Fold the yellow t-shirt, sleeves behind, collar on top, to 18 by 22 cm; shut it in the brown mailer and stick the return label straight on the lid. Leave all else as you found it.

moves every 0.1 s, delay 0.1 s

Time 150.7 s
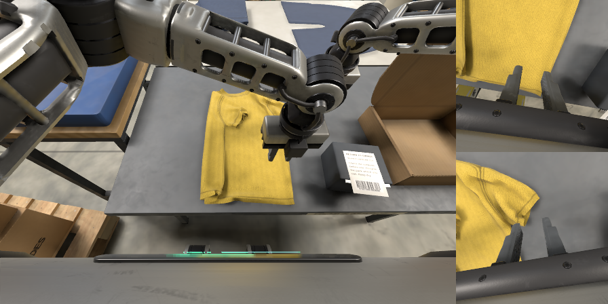C558 R559593351500598522600500501031e606516289 L531595304500600506600500500030e461521308 E500558

R504511514e495504505 L519512475497500500500
R505511513502501500500e495504505 L519512475497500500500
R503511512503500500500 L518510476497500500500
R502507508502500500500 L511506485
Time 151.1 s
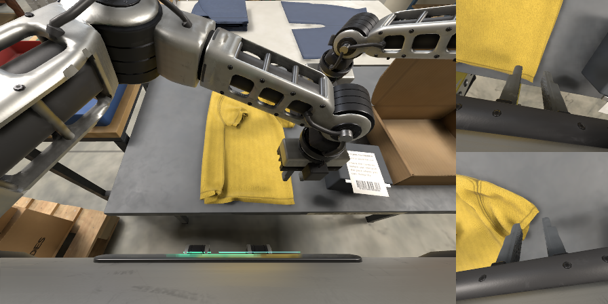C558 R561598357500597525600500500031e604518291 L540600293500600501600500500030e470525305 E500558

hold
hold
L500500500
R500502500 L500502500
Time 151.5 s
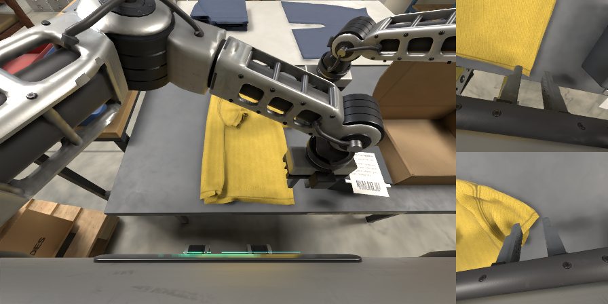C558 R561599358500597526600500501031e603519292 L541601290500600500600500501030e473526304 E500558

R500511501 L500509499
R500521502 L500517499
R500526503 L500521499
R500525503 L499520499
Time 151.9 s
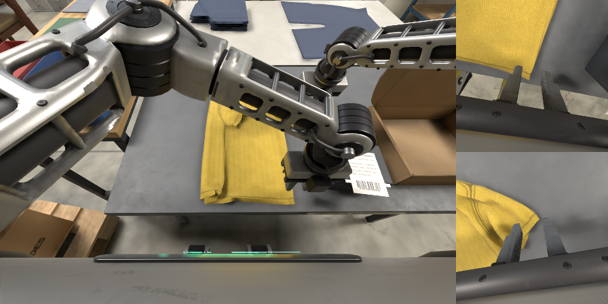C558 R561605359500597526600500500031e602521293 L541606290500600500600500501030e474528303 E500558

R500520502 L499517499
R500515501 L500514500
R500513500 L500513500e498514499
R500511500500500500494 L500512500500500500495e497516499
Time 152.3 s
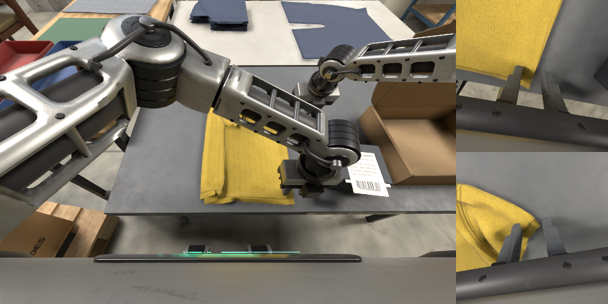C558 R561613360500597526600500501031e600526295 L541613290500600500600500501030e475533303 E500558

R499507500 L499508500
R498502500500500500487 L498502500500500500491
L497500500
R499502500500500500491 L497500500500500500494
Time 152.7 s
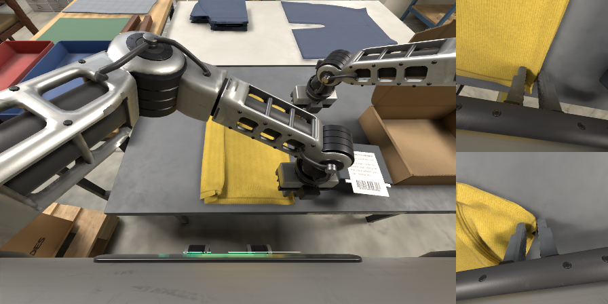C558 R561615360500597526600500500018e600527295 L541615290500600500600500501019e474537303 E500558

R498502499
R498502499500500500497 L498500500500500500494
L497501500
R498502500 L497501501500500500495
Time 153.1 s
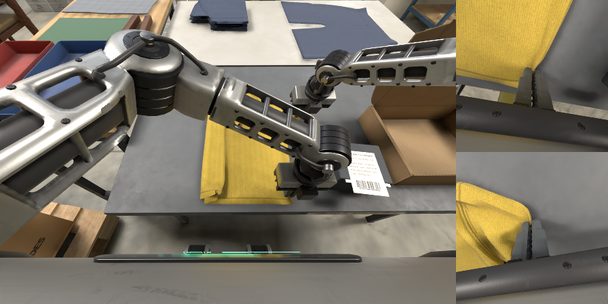C558 R560615360500596526600500500004e599527296 L540615290500600500600500501004e473537303 E500558

L498500501
R498502499 L498500500
L498501500
hold
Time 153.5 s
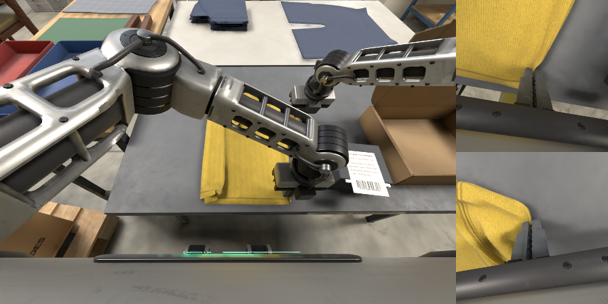C558 R560615360500596527600500500004e599527296 L539615290500600500600500501002e472536304 E500558

hold
hold
R492486500500500499500 L498494500500500497500
R485471500501500499500 L495488500500500494500
R479463501502500499500 L493486500500500493500
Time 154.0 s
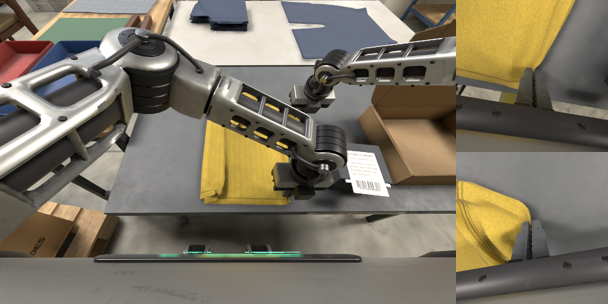C558 R559613360500597526600500500004e599526296 L538615290501600500600499501002e471536304 E500558

R478468499502500499500e493482504 L492488500499500493500
R475472500e489482506 L491489500500500493500
R472475500501500499500 L490490500500500493500
R470478500502500499500 L489491500500500493500
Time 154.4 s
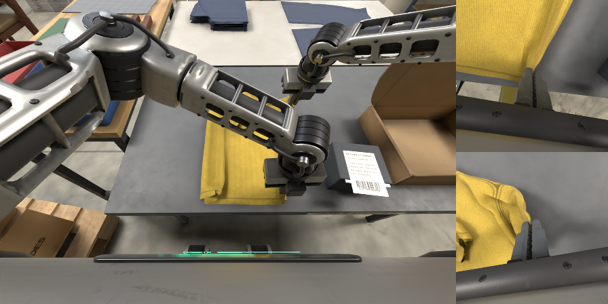C558 R549599360501596529600499500004e596519297 L535609290512599500599488501002e462533307 E500558

R468481500502500499500 L489493500500500493500
R466485500501500499500 L488494500500500493500
R465489500501500499500 L488496500499500494500
R465493500502500499500 L487497500499500494500
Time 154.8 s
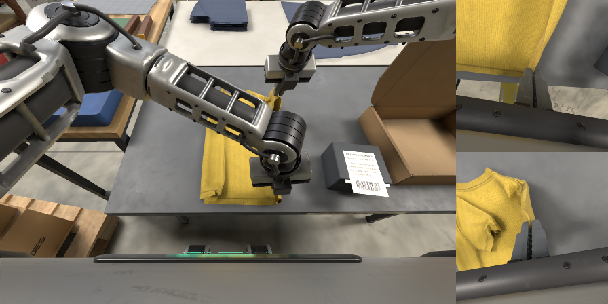C558 R535591360503595531600497500004e588515301 L530606290522598500598478500002e451532309 E500558

R465496500502499499500 L487499500500500493500
R464501500502499499500 L487501500500500493500
R464505500502500499500e468500509 L487502500500500493500
R466509500502500499500e468503508 L488503500500500493500
